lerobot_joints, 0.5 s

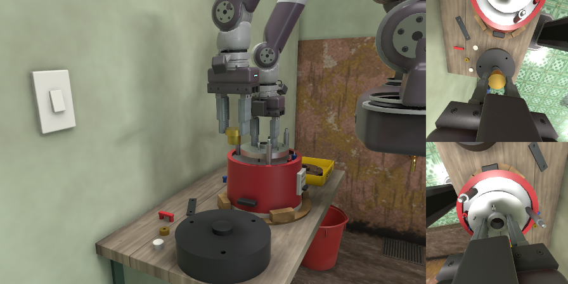R joints -32 26 31 96 0 28 -58, 380 8 177, 0 -1 -100, 100 1 0, 44. L joints 4 0 38 108 0 34 -93, 366 210 257, 0 0 -100, -100 -2 0, 36. Torso joints 819. Base. Camera 59 804 402, 50 -83 -25, -86 -51 -3
{"right_j1.pos": -31.7, "right_j2.pos": 25.5, "right_j3.pos": 30.7, "right_j4.pos": 96.3, "right_j5.pos": -0.5, "right_j6.pos": 27.8, "right_j7.pos": -58.3, "right_grip.pos": 46, "left_j1.pos": 4.0, "left_j2.pos": -0.2, "left_j3.pos": 37.9, "left_j4.pos": 108.1, "left_j5.pos": 0.3, "left_j6.pos": 34.0, "left_j7.pos": -93.2, "left_grip.pos": 39, "t1.pos": 819.4, "forward.pos": 0.0, "left.pos": 0.0, "turn_left.pos": 0.0}

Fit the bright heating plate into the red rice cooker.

{"right_j1.pos": -31.8, "right_j2.pos": 28.1, "right_j3.pos": 31.8, "right_j4.pos": 95.1, "right_j5.pos": -0.5, "right_j6.pos": 25.4, "right_j7.pos": -57.7, "right_grip.pos": 70, "left_j1.pos": 4.0, "left_j2.pos": -0.2, "left_j3.pos": 37.9, "left_j4.pos": 108.1, "left_j5.pos": 0.3, "left_j6.pos": 34.0, "left_j7.pos": -93.2, "left_grip.pos": 0, "t1.pos": 819.5, "forward.pos": -0.1, "left.pos": 0.1, "turn_left.pos": 0.0}
